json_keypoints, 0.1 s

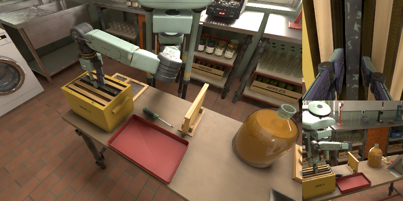R 489 -352 198, 0 0 -100, 91 -42 0, 27. Base. Camera 1078 -5 686, -70 -9 -71, -12 99 -1
{"arm": {"points": [488.7, -351.5, 317.5, 467.0, -341.8, 197.5, 510.1, -361.7, 197.5]}, "base": [0.0, 0.0, 0.000]}

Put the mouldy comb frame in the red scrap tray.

{"arm": {"points": [488.7, -351.5, 308.5, 467.0, -341.8, 188.5, 510.1, -361.7, 188.5]}, "base": [0.0, 0.1, 0.000]}
